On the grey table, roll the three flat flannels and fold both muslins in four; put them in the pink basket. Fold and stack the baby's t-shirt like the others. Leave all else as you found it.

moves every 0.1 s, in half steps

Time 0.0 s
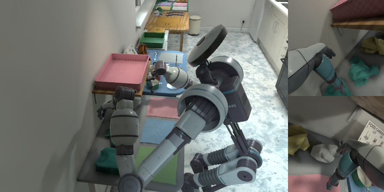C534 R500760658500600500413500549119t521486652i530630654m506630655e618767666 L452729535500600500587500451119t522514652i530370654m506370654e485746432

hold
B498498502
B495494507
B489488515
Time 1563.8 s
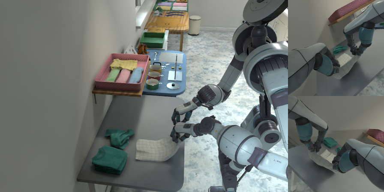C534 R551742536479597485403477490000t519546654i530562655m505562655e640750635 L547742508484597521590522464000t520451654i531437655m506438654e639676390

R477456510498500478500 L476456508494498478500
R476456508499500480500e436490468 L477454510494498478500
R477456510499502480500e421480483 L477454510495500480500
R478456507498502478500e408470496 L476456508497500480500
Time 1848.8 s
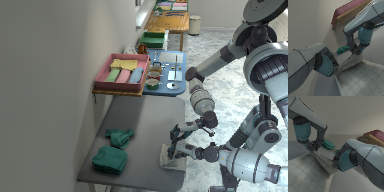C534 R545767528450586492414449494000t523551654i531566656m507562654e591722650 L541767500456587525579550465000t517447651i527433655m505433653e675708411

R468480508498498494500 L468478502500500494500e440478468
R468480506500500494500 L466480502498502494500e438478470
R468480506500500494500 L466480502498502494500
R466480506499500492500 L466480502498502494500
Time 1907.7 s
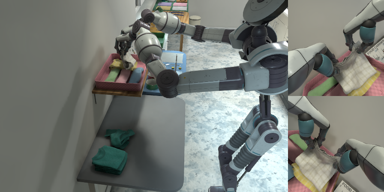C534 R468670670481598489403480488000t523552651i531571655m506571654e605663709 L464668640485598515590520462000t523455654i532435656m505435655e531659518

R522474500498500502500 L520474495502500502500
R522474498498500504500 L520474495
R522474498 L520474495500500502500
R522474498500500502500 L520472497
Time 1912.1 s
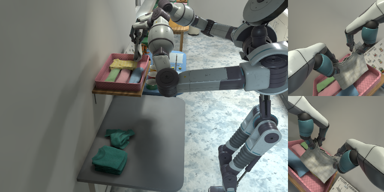C534 R493649667473596489405472488000t523552651i531571655m506571654e626656720 L489647637479596518589527463000t523455654i532435656m505435655e529655513

hold
hold
hold
hold
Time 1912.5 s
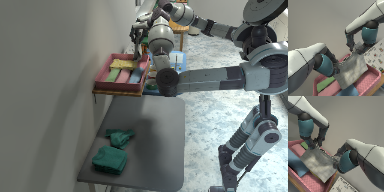C534 R493649667473596489405472488000t523552651i531571655m506571654e626656720 L489647637479596518589527463000t523455654i532435656m505435655e529655513

hold
hold
hold
hold
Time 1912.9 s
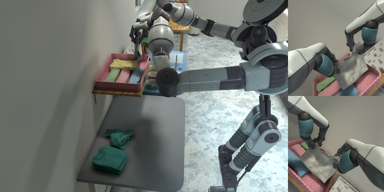C534 R493649667473596489405472488000t523552651i531571655m506571654e626656720 L489647637479596518589527463000t523455654i532435656m505435655e529655513

hold
hold
hold
hold
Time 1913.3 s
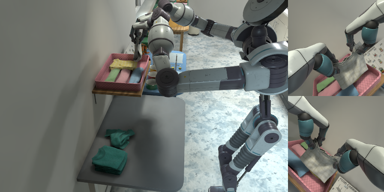C534 R493649667473596489405472488000t523552651i531571655m506571654e626656720 L489647637479596518589527463000t523455654i532435656m505435655e529655513

hold
hold
hold
hold
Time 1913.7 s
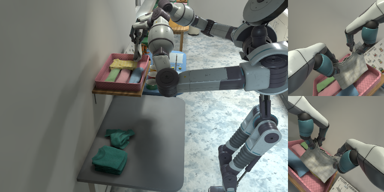C534 R493649667473596489405472488000t523552651i531571655m506571654e626656720 L489647637479596518589527463000t523455654i532435656m505435655e529655513

hold
hold
hold
hold
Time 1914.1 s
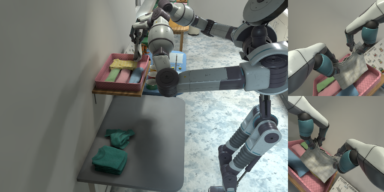C534 R493649667473596489405472488000t523552651i531571655m506571654e626656720 L489647637479596518589527463000t523455654i532435656m505435655e529655513

hold
hold
hold
hold
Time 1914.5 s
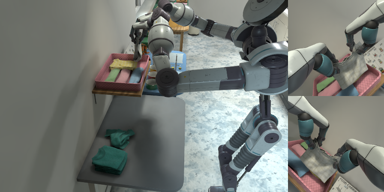C534 R493649667473596489405472488000t523552651i531571655m506571654e626656720 L489647637479596518589527463000t523455654i532435656m505435655e529655513

hold
hold
hold
hold
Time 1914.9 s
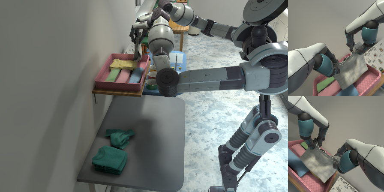C534 R493649667473596489405472488000t523552651i531571655m506571654e626656720 L489647637479596518589527463000t523455654i532435656m505435655e529655513

hold
hold
hold
hold
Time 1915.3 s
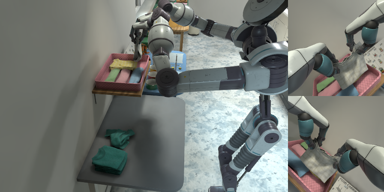C534 R493649667473596489405472488000t523552651i531571655m506571654e626656720 L489647637479596518589527463000t523455654i532435656m505435655e529655513

hold
hold
hold
hold
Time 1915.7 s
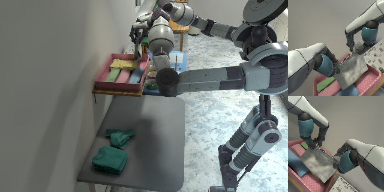C534 R493649667473596489405472488000t523552651i531571655m506571654e626656720 L489647637479596518589527463000t523455654i532435656m505435655e529655513

hold
hold
hold
hold
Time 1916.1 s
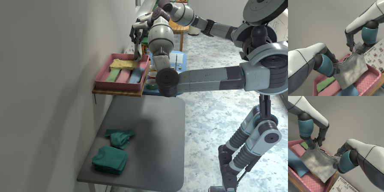C534 R493649667473596489405472488000t523552651i531571655m506571654e626656720 L489647637479596518589527463000t523455654i532435656m505435655e529655513

hold
hold
hold
hold
hold
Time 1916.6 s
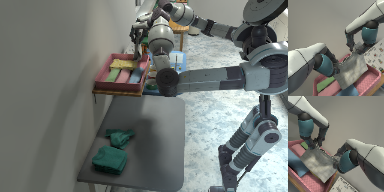C534 R493649667473596489405472488000t523552651i531571655m506571654e626656720 L489647637479596518589527463000t523455654i532435656m505435655e529655513

hold
hold
hold
hold
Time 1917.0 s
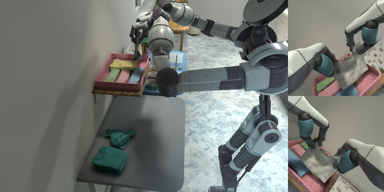C534 R493649667473596489405472488000t523552651i531571655m506571654e626656720 L489647637479596518589527463000t523455654i532435656m505435655e529655513

hold
hold
hold
hold
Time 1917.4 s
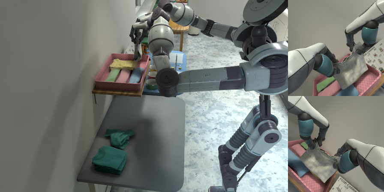C534 R493649667473596489405472488000t523552651i531571655m506571654e626656720 L489647637479596518589527463000t523455654i532435656m505435655e529655513

hold
hold
hold
hold
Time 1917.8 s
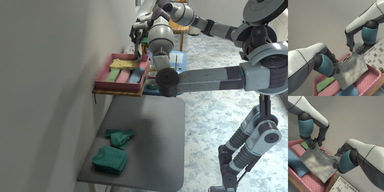C534 R493649667473596489405472488000t523552651i531571655m506571654e626656720 L489647637479596518589527463000t523455654i532435656m505435655e529655513

hold
hold
hold
hold
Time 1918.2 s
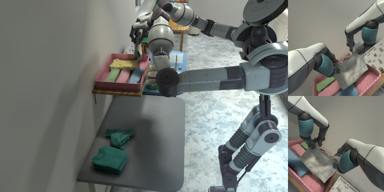C534 R493649667473596489405472488000t523552651i531571655m506571654e626656720 L489647637479596518589527463000t523455654i532435656m505435655e529655513

hold
hold
hold
hold
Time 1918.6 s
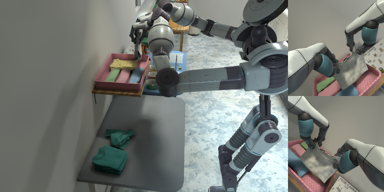C534 R493649667473596489405472488000t523552651i531571655m506571654e626656720 L489647637479596518589527463000t523455654i532435656m505435655e529655513

hold
hold
hold
hold
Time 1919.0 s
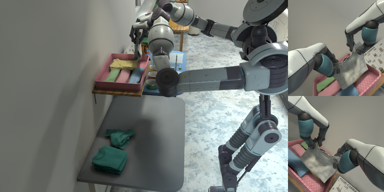C534 R493649667473596489405472488000t523552651i531571655m506571654e626656720 L489647637479596518589527463000t523455654i532435656m505435655e529655513

hold
hold
hold
hold
hold
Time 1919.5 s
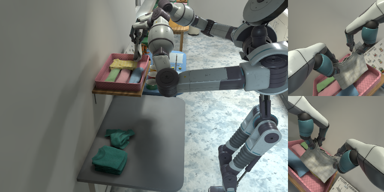C534 R493649667473596489405472488000t523552651i531571655m506571654e626656720 L489647637479596518589527463000t523455654i532435656m505435655e529655513

hold
hold
hold
hold
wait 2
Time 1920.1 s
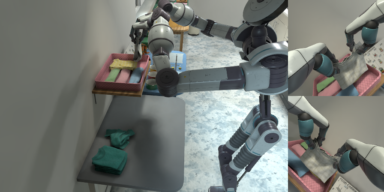C534 R493649667473596489405472488000t523552651i531571655m506571654e626656720 L489647637479596518589527463000t523455654i532435656m505435655e529655513

hold
hold
hold
hold
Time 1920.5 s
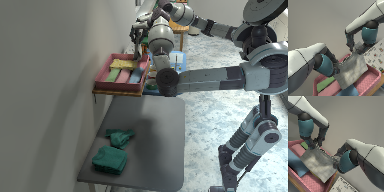C534 R493649667473596489405472488000t523552651i531571655m506571654e626656720 L489647637479596518589527463000t523455654i532435656m505435655e529655513

hold
hold
hold
hold
hold
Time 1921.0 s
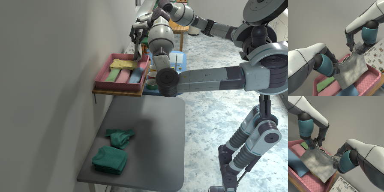C534 R493649667473596489405472488000t523552651i531571655m506571654e626656720 L489647637479596518589527463000t523455654i532435656m505435655e529655513

hold
hold
hold
hold
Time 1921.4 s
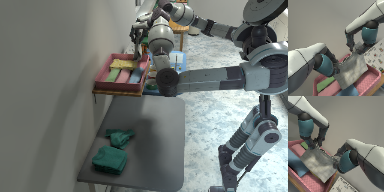C534 R493649667473596489405472488000t523552651i531571655m506571654e626656720 L489647637479596518589527463000t523455654i532435656m505435655e529655513

hold
hold
hold
hold
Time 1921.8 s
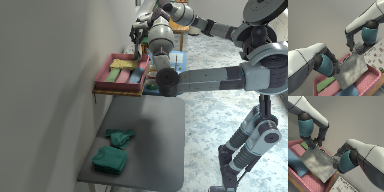C534 R493649667473596489405472488000t523552651i531571655m506571654e626656720 L489647637479596518589527463000t523455654i532435656m505435655e529655513

hold
hold
hold
hold
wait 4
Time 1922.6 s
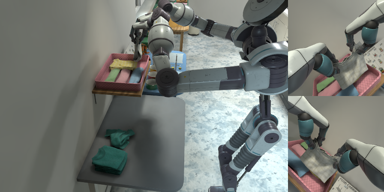C534 R493649667473596489405472488000t523552651i531571655m506571654e626656720 L489647637479596518589527463000t523455654i532435656m505435655e529655513

hold
hold
hold
hold
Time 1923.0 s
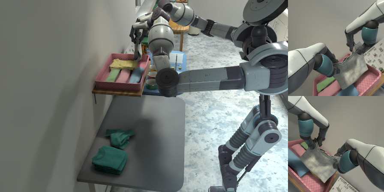C534 R493649667473596489405472488000t523552651i531571655m506571654e626656720 L489647637479596518589527463000t523455654i532435656m505435655e529655513

hold
hold
hold
hold
hold
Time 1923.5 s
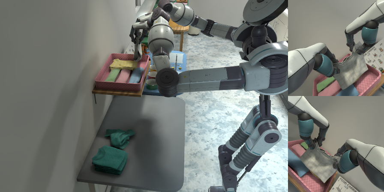C534 R493649667473596489405472488000t523552651i531571655m506571654e626656720 L489647637479596518589527463000t523455654i532435656m505435655e529655513

hold
hold
hold
hold
hold
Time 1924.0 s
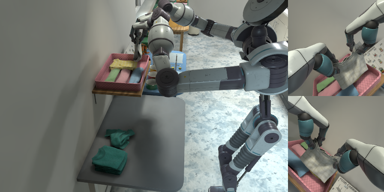C534 R493649667473596489405472488000t523552651i531571655m506571654e626656720 L489647637479596518589527463000t523455654i532435656m505435655e529655513

hold
hold
hold
hold
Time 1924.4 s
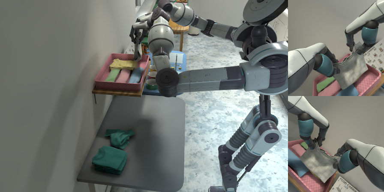C534 R493649667473596489405472488000t523552651i531571655m506571654e626656720 L489647637479596518589527463000t523455654i532435656m505435655e529655513

hold
hold
hold
hold
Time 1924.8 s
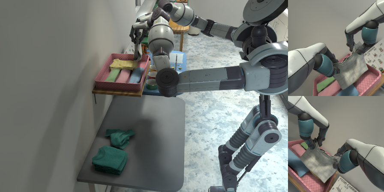C534 R493649667473596489405472488000t523552651i531571655m506571654e626656720 L489647637479596518589527463000t523455654i532435656m505435655e529655513

hold
hold
hold
hold
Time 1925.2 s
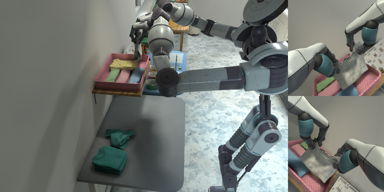C534 R493649667473596489405472488000t523552651i531571655m506571654e626656720 L489647637479596518589527463000t523455654i532435656m505435655e529655513

hold
hold
hold
hold
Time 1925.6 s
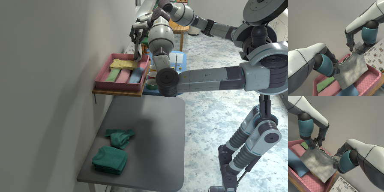C534 R493649667473596489405472488000t523552651i531571655m506571654e626656720 L489647637479596518589527463000t523455654i532435656m505435655e529655513

hold
hold
hold
hold
hold
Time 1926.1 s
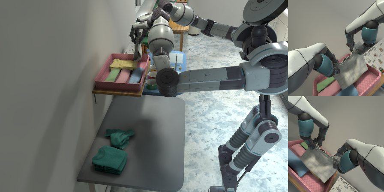C534 R493649667473596489405472488000t523552651i531571655m506571654e626656720 L489647637479596518589527463000t523455654i532435656m505435655e529655513

hold
hold
hold
hold
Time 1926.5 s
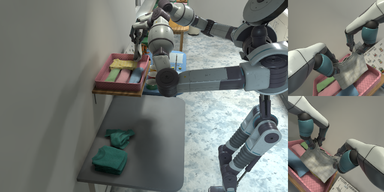C534 R493649667473596489405472488000t523552651i531571655m506571654e626656720 L489647637479596518589527463000t523455654i532435656m505435655e529655513

hold
hold
hold
hold
hold
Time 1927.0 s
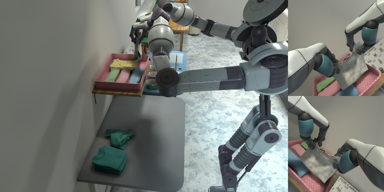C534 R493649667473596489405472488000t523552651i531571655m506571654e626656720 L489647637479596518589527463000t523455654i532435656m505435655e529655513

hold
hold
hold
hold
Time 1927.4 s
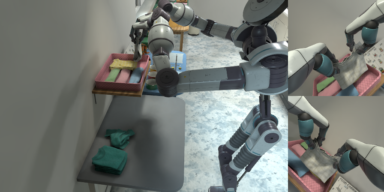C534 R493649667473596489405472488000t523552651i531571655m506571654e626656720 L489647637479596518589527463000t523455654i532435656m505435655e529655513

hold
hold
hold
hold
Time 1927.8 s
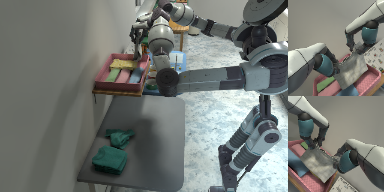C534 R493649667473596489405472488000t523552651i531571655m506571654e626656720 L489647637479596518589527463000t523455654i532435656m505435655e529655513

hold
hold
hold
hold
hold
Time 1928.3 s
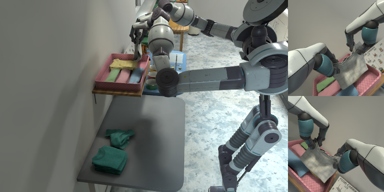C534 R493649667473596489405472488000t523552651i531571655m506571654e626656720 L489647637479596518589527463000t523455654i532435656m505435655e529655513

hold
hold
hold
hold
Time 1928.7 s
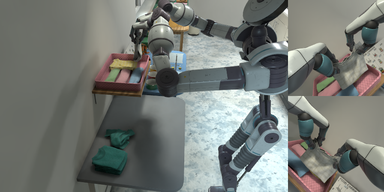C534 R493649667473596489405472488000t523552651i531571655m506571654e626656720 L489647637479596518589527463000t523455654i532435656m505435655e529655513

hold
hold
hold
hold
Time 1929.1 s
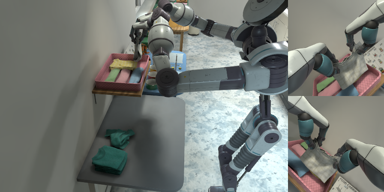C534 R493649667473596489405472488000t523552651i531571655m506571654e626656720 L489647637479596518589527463000t523455654i532435656m505435655e529655513

hold
hold
hold
hold
hold
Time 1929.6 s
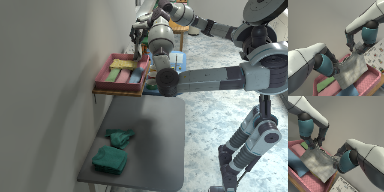C534 R493649667473596489405472488000t523552651i531571655m506571654e626656720 L489647637479596518589527463000t523455654i532435656m505435655e529655513

hold
hold
hold
hold
